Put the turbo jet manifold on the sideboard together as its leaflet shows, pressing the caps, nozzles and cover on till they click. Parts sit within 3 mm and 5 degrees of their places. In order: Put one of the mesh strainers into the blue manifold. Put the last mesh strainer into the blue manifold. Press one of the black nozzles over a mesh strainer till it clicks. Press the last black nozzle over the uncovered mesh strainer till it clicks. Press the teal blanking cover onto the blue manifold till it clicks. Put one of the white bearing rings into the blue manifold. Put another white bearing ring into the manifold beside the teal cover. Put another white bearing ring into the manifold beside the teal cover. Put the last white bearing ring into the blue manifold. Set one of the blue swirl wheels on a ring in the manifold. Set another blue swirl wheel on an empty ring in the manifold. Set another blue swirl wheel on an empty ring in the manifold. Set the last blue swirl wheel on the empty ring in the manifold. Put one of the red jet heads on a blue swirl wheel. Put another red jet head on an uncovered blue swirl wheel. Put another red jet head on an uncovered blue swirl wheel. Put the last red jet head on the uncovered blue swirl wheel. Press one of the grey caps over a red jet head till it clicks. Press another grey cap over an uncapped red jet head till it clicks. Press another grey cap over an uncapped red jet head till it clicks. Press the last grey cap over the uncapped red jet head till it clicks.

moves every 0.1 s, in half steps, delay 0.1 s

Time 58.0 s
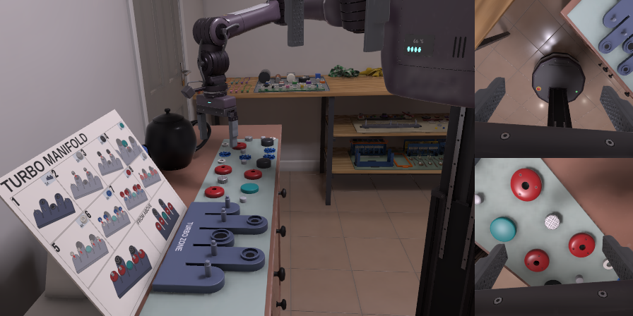C521 R481588510500600499426501568110e534500558 L526512367500600500443500582110e605441369

R504502500
hold
hold
R504498498
hold
R504510498500500500460
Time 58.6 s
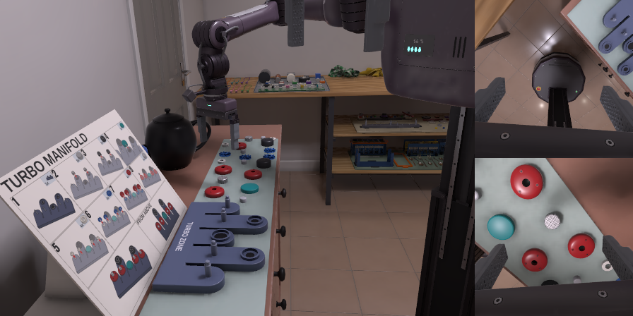C521 R481589510500600500424500566110e533501557 L526512367500600500443500583110e605441369

R506536499
R506558499500500500460
R504570500
R502566499501500502460
R504550498499500503460
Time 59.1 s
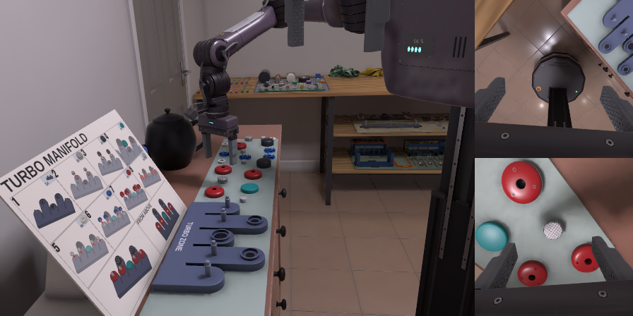C521 R481604510501600500424500565071e530502555 L526512367500600500443500582110e605441369

R504528500499500503471
R504508500500500500500
hold
hold
R502498499
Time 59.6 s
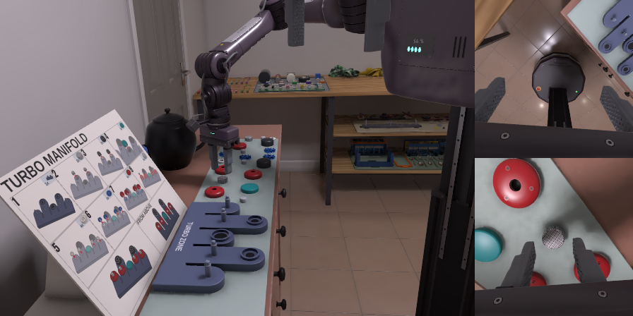C521 R481608510500600500424500566042e529503554 L526512367500600500443500583110e605441369

hold
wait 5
R506496499
hold
hold
hold
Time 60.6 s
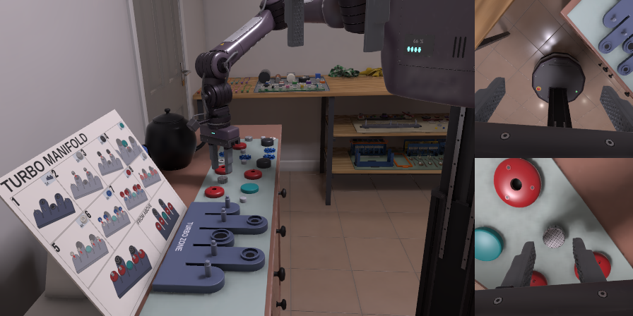C521 R482608510500600500424500566042e529503555 L526512367500600500443500582110e605441369

R502516499
R502532499
R502530499
R502520499
R504510500
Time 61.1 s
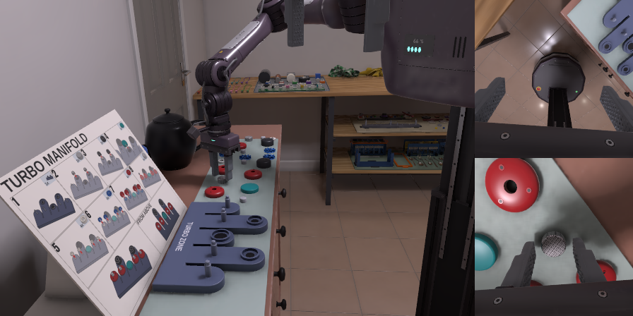C521 R482614509500600500424500566042e527504553 L526512367500600500443500582110e605441369

hold
R504498500
R502498499500500500481
hold
hold
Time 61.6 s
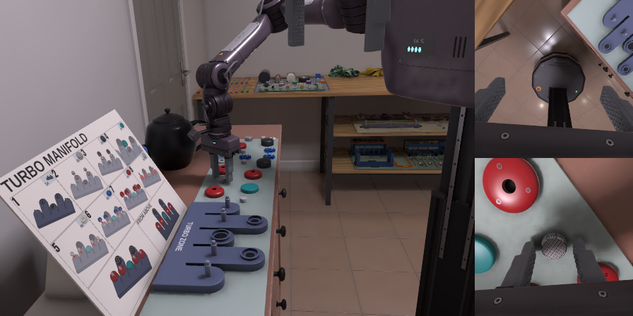C521 R482615510500600500424500566042e527504553 L526512367500600500443500582110e605441369

hold
hold
hold
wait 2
R504468498
R504436494
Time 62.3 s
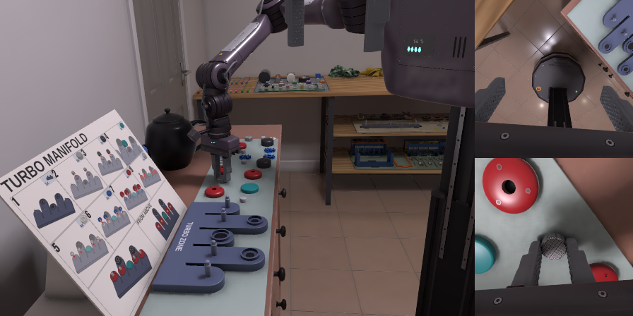C521 R482615510501600500424500566028e526504553 L526512367500600500443500583110e605441369

R508422473
R515424448
R517442423
R518466405500500500500
R521484396e443516453
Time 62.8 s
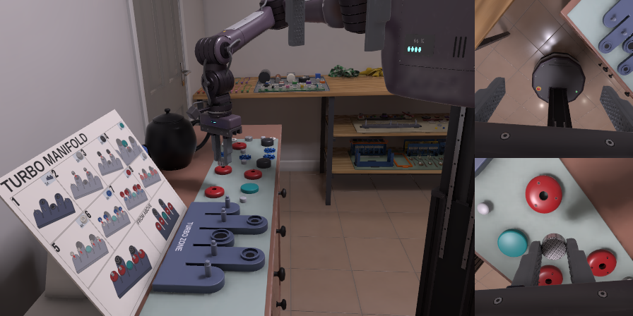C521 R484596496500600500425500566028e524504551 L527512367500600500443500582110e605441369

R521494396e438514441
R521498396e440516434
R523498397e441514427
R525498396e443508416
R523498397e445492411
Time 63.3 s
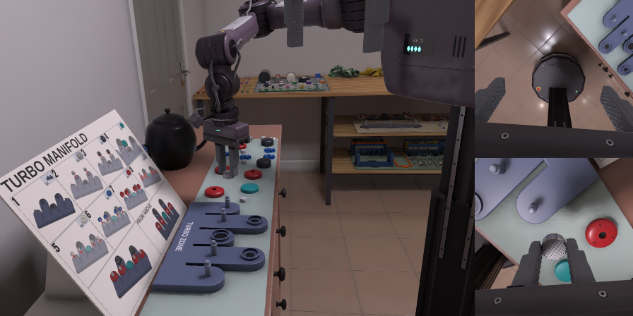C521 R489595470500600500425500566028e511507537 L526512367500600500444500583110e605441369

R523498395e450480402
R521496396e455470395
R523498397e468472394
R522500399e479490394
R523498397e486492391
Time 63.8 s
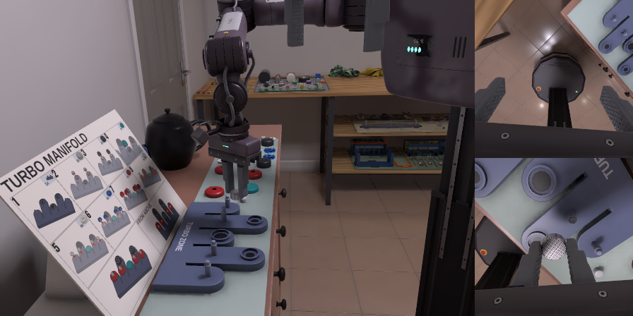C521 R494595441500600500425500566028e499502510 L526512367500600500443500582110e605441369

R522498397e494488389
R519500407e502496402
R518502420e506504417 Le492502501
R514504446
R509508470
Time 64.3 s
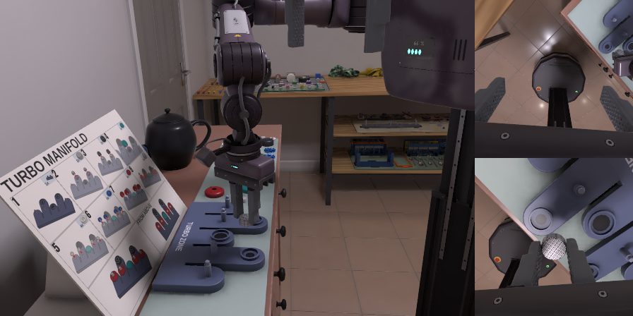C521 R499596413500600500425500566028e498500481 L526512367500600500444500583110e605441369

R504508490
hold
R503498501
R503498501
hold
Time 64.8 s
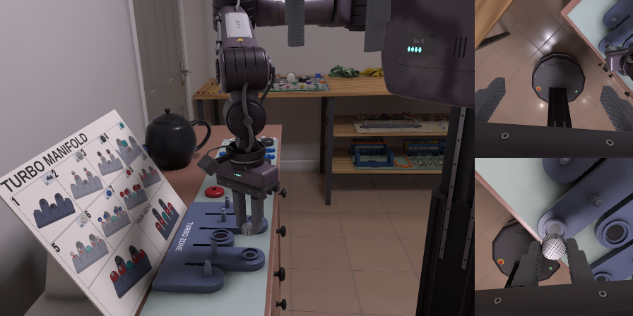C521 R500597411500600500425500566028e498501480 L526512367500600500444500583110e605441369

hold
hold
hold
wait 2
R501498502
hold
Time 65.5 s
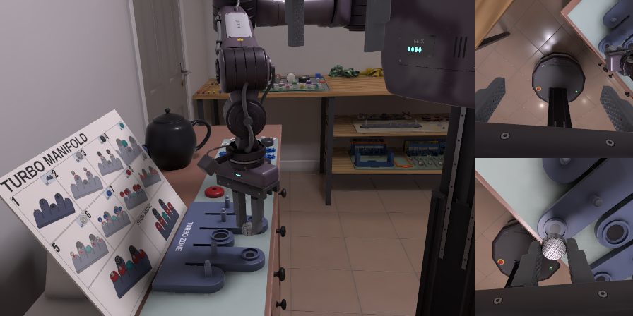C521 R500597411500600500425500566028e498501480 L526512367500600500443500583110e605441369

hold
hold
R502522504
R502544504
R502546504
R503534501
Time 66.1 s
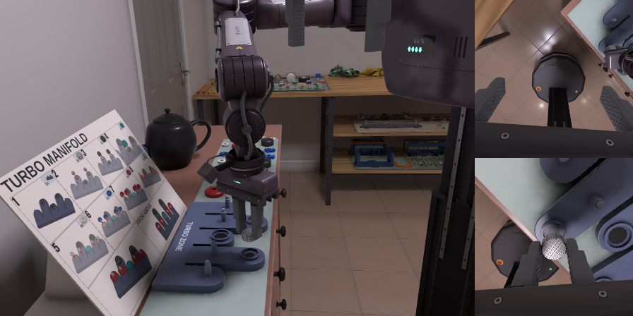C521 R500603411500600500425500566028e498505479 L526512367500600500443500583110e605441369

R503524501
R503518501
R502514499
R503510501500500500510
R503506501
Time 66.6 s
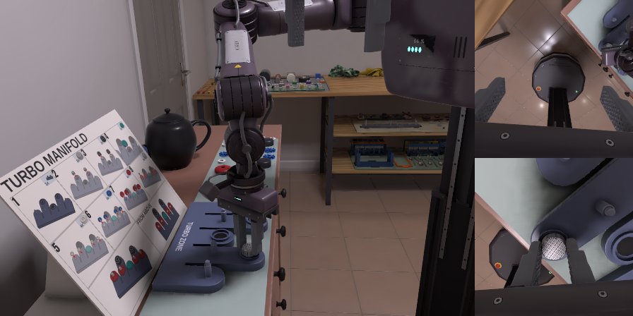C521 R500610411500600500425500566028e499508478 L526512367500600500443500583110e605441369

hold
hold
hold
hold
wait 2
R503468507e497482503
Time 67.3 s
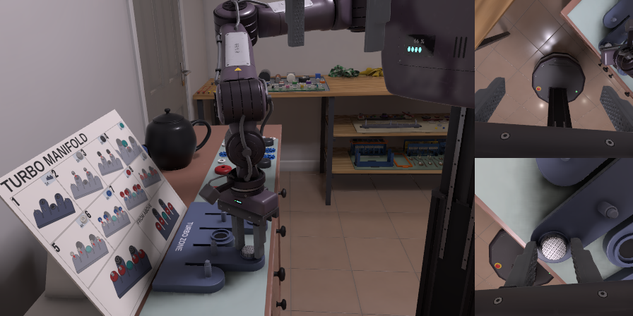C521 R500610411500600500424500566038e499508478 L526512367500600500443500583110e605441369

R502438521e492464521
R503434553e489464557
R506448585e492470584
R505468604
R504486611
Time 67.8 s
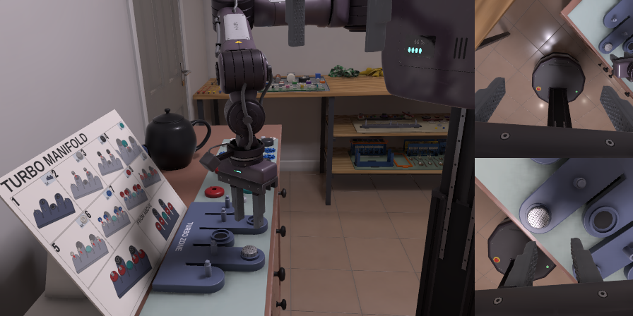C521 R500598422500600500425500566038e497500491 L526512367500600500443500582110e605441369

R504496611
R503498610
R505498609
R505498609501500502503
R505500609
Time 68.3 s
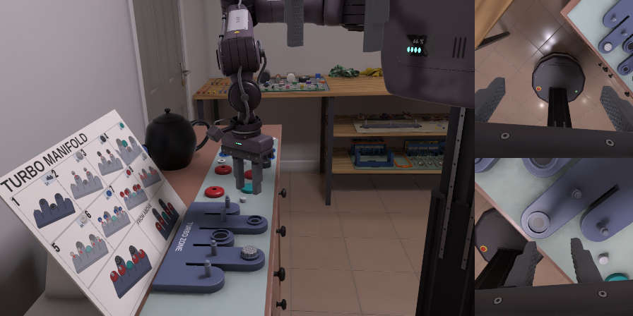C521 R500596453500600499425500566038e502500522 L526512367500600500443500583110e605441369

R506500611502500499500
R506498611
R505498609
R505500609
R505500609
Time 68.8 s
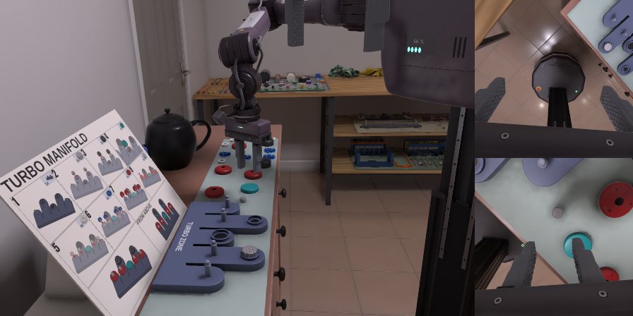C521 R501596483500600500424500565041e522503550 L526512368500600500443500583110e605441369

R505498609
R505498609e591496546
R506498611e585480536
R503498610e573466523 Le493500499
R503498610e566462518
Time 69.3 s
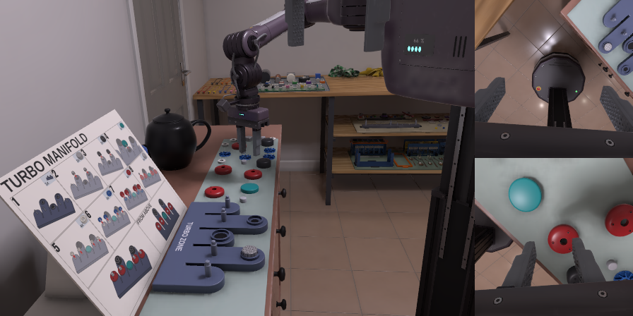C521 R502596514500600500425500566041e549503565 L526512367500600500443500582110e605441369

R503498610
R503498610
R505500609
R505498609
R505498609e524494501
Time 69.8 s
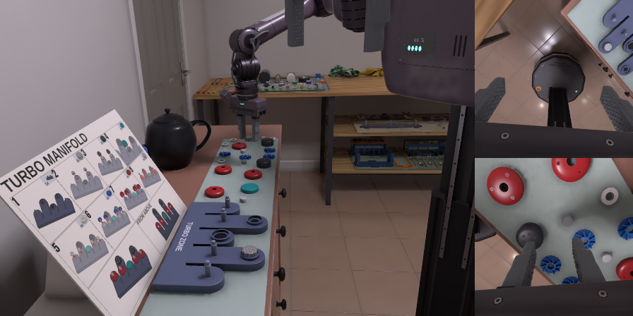C521 R503596548500600500424500566041e567494568 L526512367500600500443500582110e604441369

R505498609e515498500
R506498611e502496499
R506498611e496494500
R505500609
R505504609
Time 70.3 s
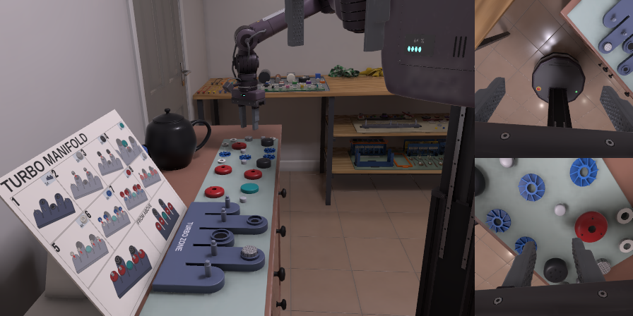C521 R503596575500600500424500565041e569493568 L526512367500600500443500582110e604441369

R503512605
R504530592
R503544573
R502544540
R502534514
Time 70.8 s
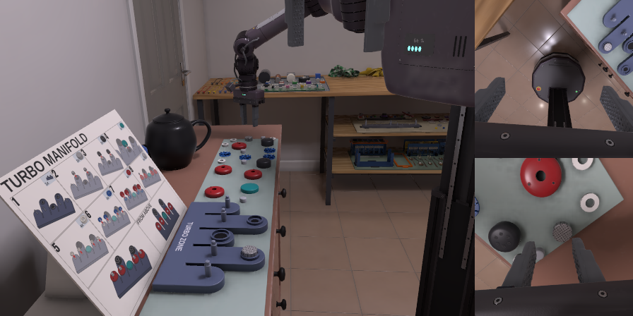C521 R504604603500600500424501565041e558497567 L526512368500600500443500583110e604441369

R504518500
hold
hold
hold
hold
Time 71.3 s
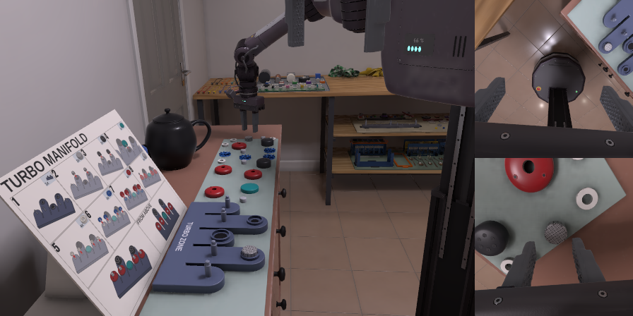C521 R504608603500600500424500565041e557498567 L526512367500600500443500582110e604441369

hold
hold
R503498497
hold
R504498498
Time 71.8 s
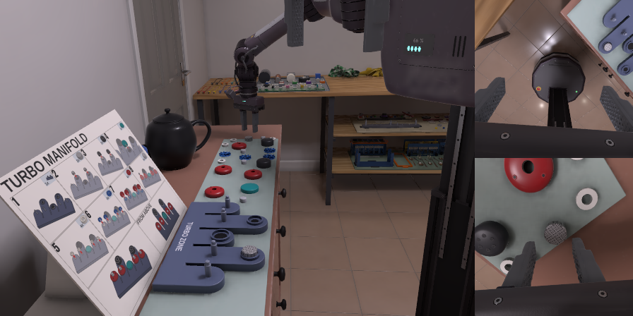C521 R504608603500600500424500565041e557498567 L526512367500600500443500583110e604441369

hold
hold
R497514497
R491530495
R492530497
R499522498
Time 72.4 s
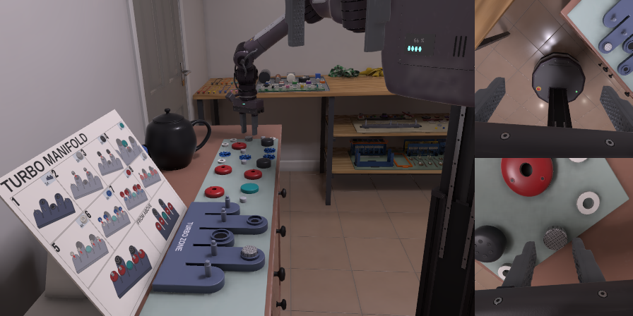C521 R502612603500600500424500566041e553500566 L526512367500600500443500582110e604441369

R504512498
hold
hold
R504496498500500500483
hold
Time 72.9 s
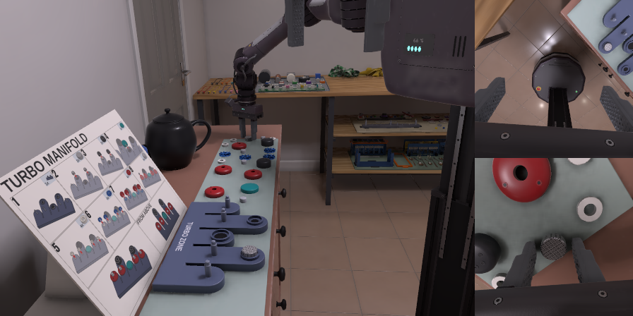C521 R502615603500600500424500566041e552501566 L526512367500600500443500583110e604441369

hold
hold
hold
hold
hold
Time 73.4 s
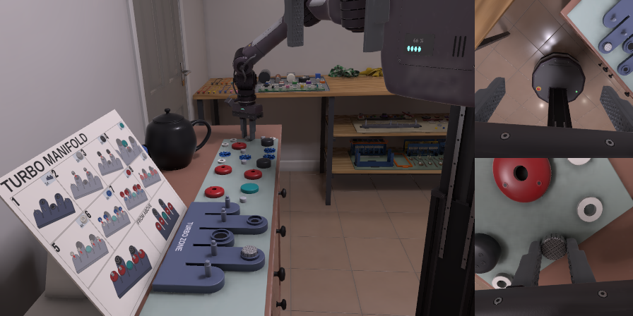C521 R502615603500600500424500566028e552501566 L526512367500600500443500583110e604441369

hold
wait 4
R504466498501500502505e517492504
R503436492e531478506
R507424471e537470506 Le495502509
R505424446e541470504
